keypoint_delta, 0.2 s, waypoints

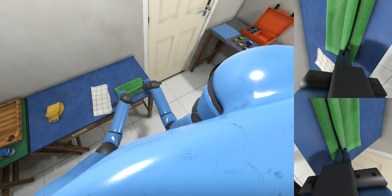R -23 800 549, -31 77 55, -39 -63 67, 4. L -202 800 447, -31 77 55, 38 63 -67, 4. Base. Camera 1613, 0 88 47, 100 0 0

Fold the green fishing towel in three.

R502503497496496505500501499 L501502498498496505502502499 B500500500
